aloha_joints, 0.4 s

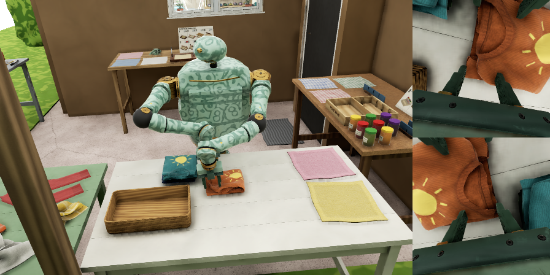R joints 96 24 -114 123 85 -80 131, 370 -56 846, 16 9 -98, -1 -100 -9, 56. L joints 79 -8 -83 55 112 -116 -78, 486 -59 848, -15 8 -99, 0 100 8, 56. Torso joints 303. Base. Camera 1652 -120 1736, -88 3 -48, 7 100 -5
[1.374, -0.147, -1.453, 0.961, 1.962, -2.021, -1.361, 0.51, 1.674, 0.411, -1.998, 2.151, 1.481, -1.402, 2.289, 0.51, 0.303, 0.000, 0.000, 0.000]

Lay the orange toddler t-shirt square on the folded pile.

[1.370, -0.146, -1.452, 0.960, 1.955, -2.016, -1.367, 0.51, 1.668, 0.410, -1.999, 2.148, 1.475, -1.399, 2.287, 0.51, 0.303, 0.000, 0.000, 0.000]
